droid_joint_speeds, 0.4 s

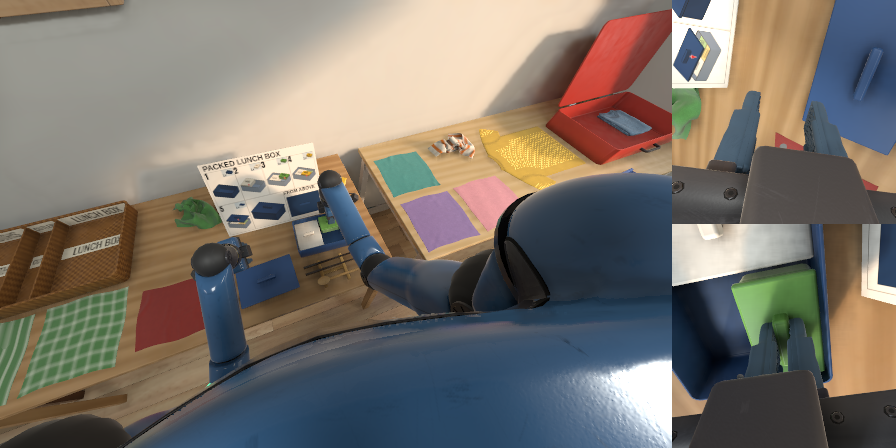R joints -5 21 82 0 -102 -81, 560 -175 827, 0 0 -100, 100 -8 0, 11. L joints -10 -4 129 0 -97 -80, 470 148 930, 46 -8 -89, -89 -3 -45, 40. Torso joints 680. Base. Camera 94 -24 1591, 49 -18 -85, -35 -94 0

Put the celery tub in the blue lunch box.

[0.00, -0.01, -0.10, 0.00, 0.11, 0.00, 1.00, 0.00, 0.00, 0.00, 0.00, 0.00, 0.00, 0.58, 0.000, 0.000, 0.000, 0.000]
